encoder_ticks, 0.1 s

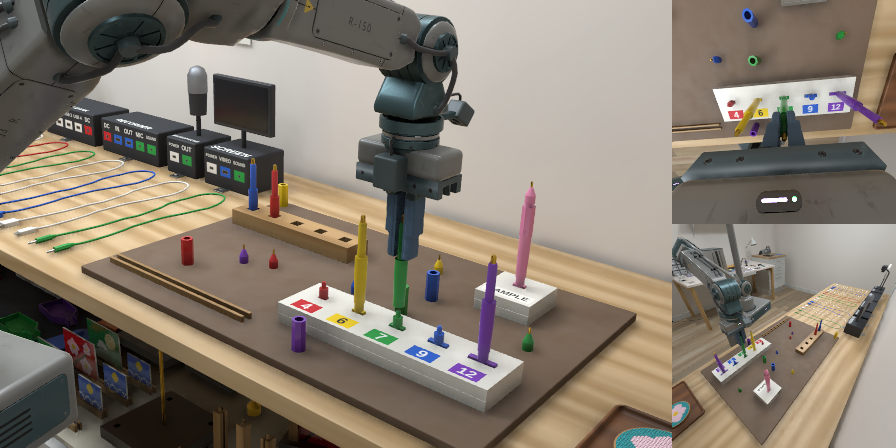R joints -86 -49 -109 91 -48 75 -2, 398 -418 944, 0 0 -100, -23 -97 0, 9. Torso joints 448. Camera -398 -722 1281, 84 41 -35, 45 -89 3
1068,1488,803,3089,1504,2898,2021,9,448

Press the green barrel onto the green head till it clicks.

1067,1484,800,3093,1500,2892,2024,0,448
